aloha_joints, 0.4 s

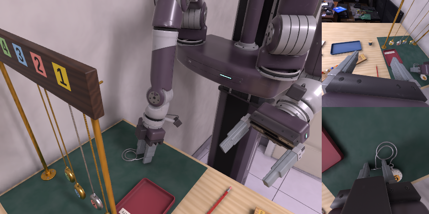R joints -32 47 35 84 98 -10 -59, 443 6 15, 28 -4 -96, -13 -99 0, 38. L joints 43 -9 65 113 125 51 9, 406 317 227, 85 -8 -53, -12 -99 -3, 94. Torso joints 827. Camera 723 440 551, -52 -65 -55, -78 63 0
[0.750, -0.155, 1.131, 1.968, 2.183, 0.894, 0.154, 1.00, -0.561, 0.822, 0.603, 1.470, 1.707, -0.179, -1.035, 0.40, 0.827]

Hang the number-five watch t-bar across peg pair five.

[0.749, -0.154, 1.131, 1.967, 2.183, 0.893, 0.155, 1.00, -0.557, 0.840, 0.579, 1.479, 1.719, -0.171, -1.051, 0.28, 0.826]
